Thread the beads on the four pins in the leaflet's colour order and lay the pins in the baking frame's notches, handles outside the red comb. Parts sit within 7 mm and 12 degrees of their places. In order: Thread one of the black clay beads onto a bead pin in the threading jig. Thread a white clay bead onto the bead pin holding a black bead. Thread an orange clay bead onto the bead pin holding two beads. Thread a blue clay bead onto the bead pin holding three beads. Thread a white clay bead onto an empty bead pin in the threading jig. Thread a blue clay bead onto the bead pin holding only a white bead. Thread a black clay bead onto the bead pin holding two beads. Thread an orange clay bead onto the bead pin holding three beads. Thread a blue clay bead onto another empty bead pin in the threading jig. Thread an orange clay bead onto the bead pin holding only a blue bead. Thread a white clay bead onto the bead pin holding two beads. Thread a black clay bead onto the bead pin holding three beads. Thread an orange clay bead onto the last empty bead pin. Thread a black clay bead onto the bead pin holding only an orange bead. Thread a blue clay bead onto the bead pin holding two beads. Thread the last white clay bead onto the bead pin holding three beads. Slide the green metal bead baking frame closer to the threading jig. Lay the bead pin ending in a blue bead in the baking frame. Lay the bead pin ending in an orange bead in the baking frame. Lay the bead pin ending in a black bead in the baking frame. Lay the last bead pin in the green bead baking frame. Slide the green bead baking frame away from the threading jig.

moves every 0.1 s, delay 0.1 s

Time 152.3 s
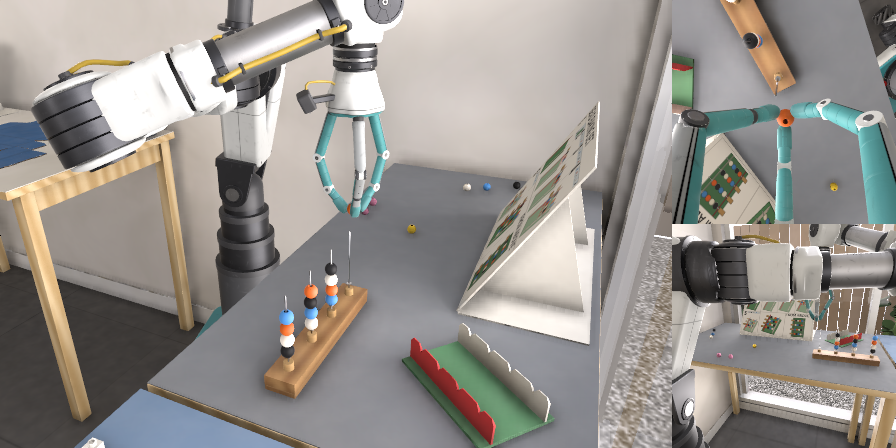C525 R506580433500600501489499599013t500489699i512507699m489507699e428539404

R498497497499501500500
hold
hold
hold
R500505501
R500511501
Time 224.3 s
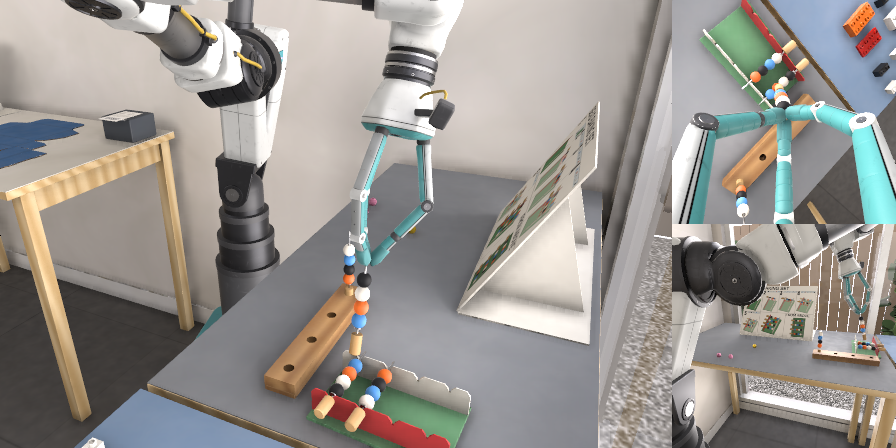C525 R511577388478592468403482514000t500496699i507504699m495503700e435497414

R524513457482491512500
R521518462482492512500t500501500m505499498
R515521474485493510500
R508519485489495507500
R503512495494496503500
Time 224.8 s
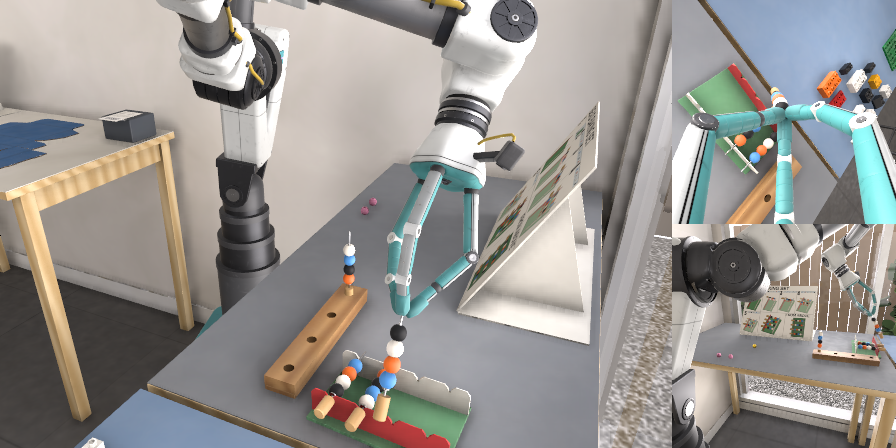C525 R519583370468577445406468510000t500495700i507504699m496503700e457492415

hold
hold
hold
R499499501
R499499501
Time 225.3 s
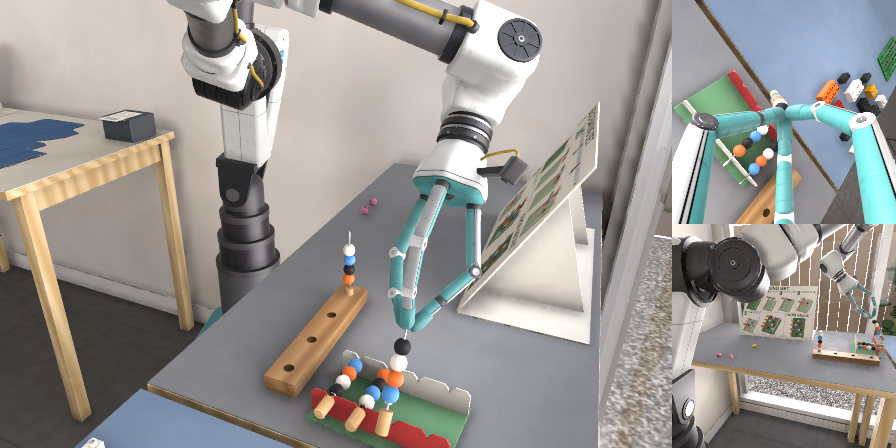C525 R520585369468575442406467509000t500495700i507504699m496503700e461492416

Rt500503499m503498499
R499499501
hold
hold
R499505501
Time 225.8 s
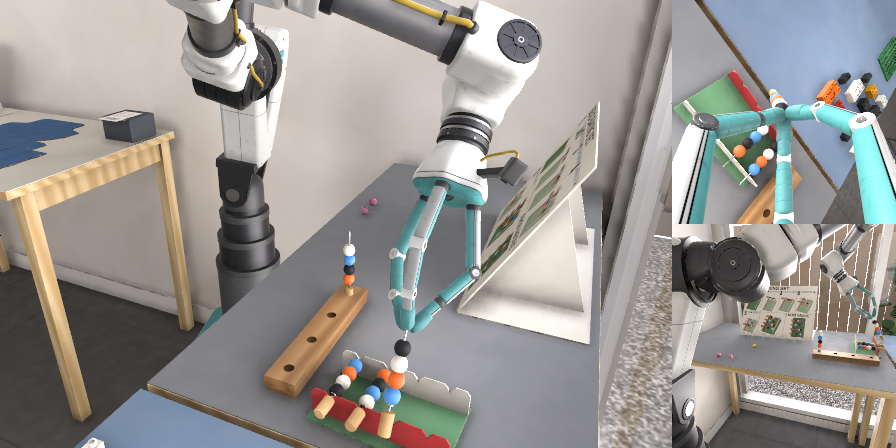C525 R519585369468575442406467509000t500496700i507504699m495503700e461493416

R499512502499500500500
R501520505
R504525509
R507525514499501501500
R509523519498501501500
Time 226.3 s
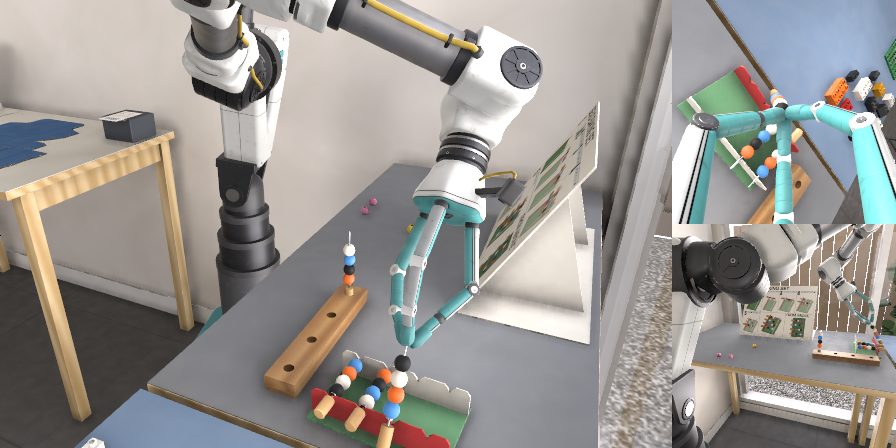C525 R520592370468574441406467509000t500496700i507504699m495503700e464494415

R511522523497500502500
R511524524496500502500
R510526523495500503500
R509527520494500503500
R507525516494500503500
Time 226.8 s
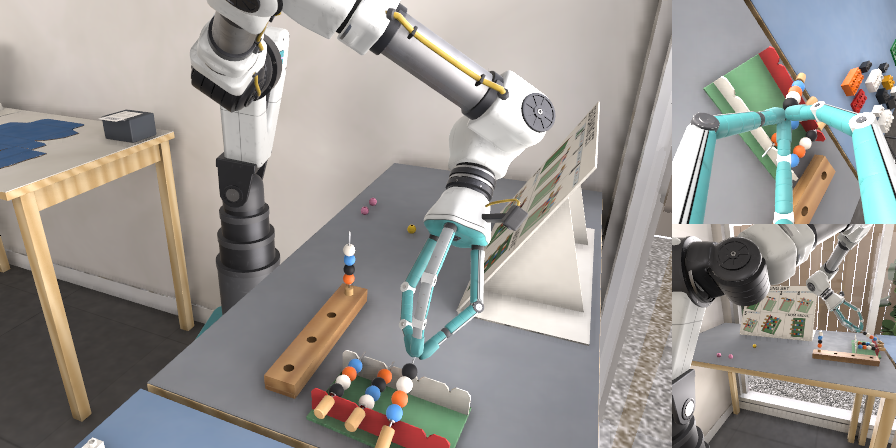C525 R525603378465569437408464512000t500496700i507504699m495503700e478496417

R505522512495499502500
R502518508496500501500
R501515506498500501500
R500511504t500502499i495499499m505499498
R500509503
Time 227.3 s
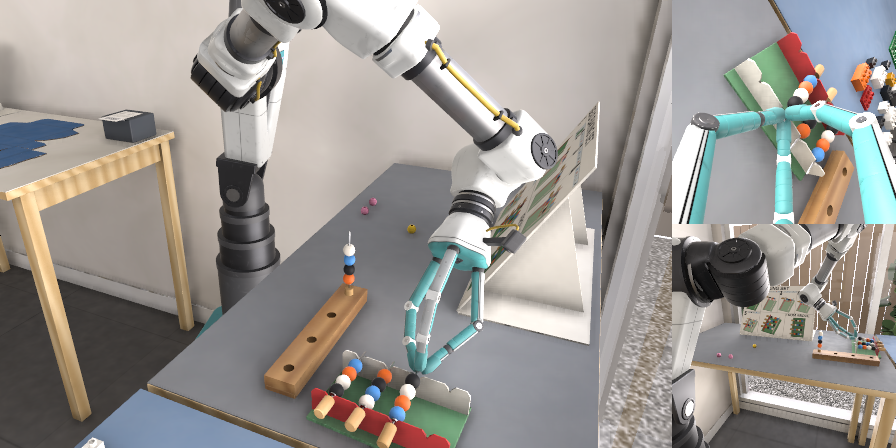C525 R526611382463564433409462514000t500496700i507504699m494503700e490500421

hold
hold
hold
hold
R500499503t500501500i498499500m503499499
